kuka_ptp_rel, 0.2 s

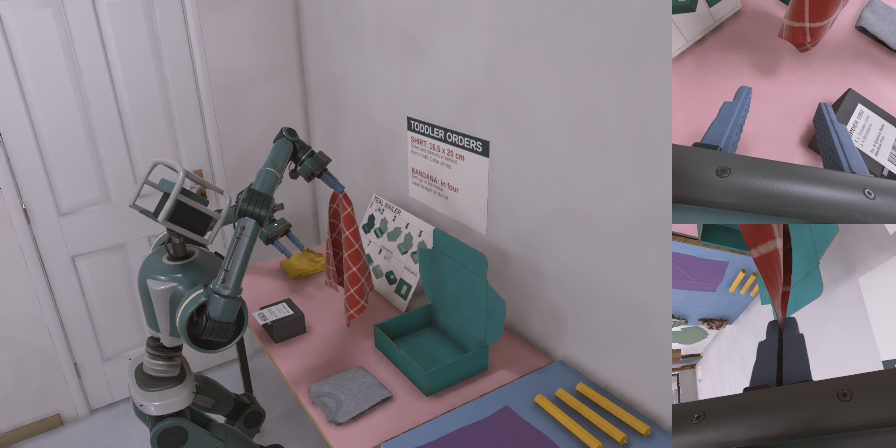R joints 151 -3 -118 58 -75 107 -93, 493 -88 484, 50 -55 -67, 75 67 1, 2. L joints 59 70 -42 129 101 -56 -8, 415 146 207, 38 -73 -57, -88 -47 1, 55. Torso joints 293. Base. Camera -146 -1478 1055, 37 83 -41, 90 -44 -8

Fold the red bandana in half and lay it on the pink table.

R: GRIP(0.2)
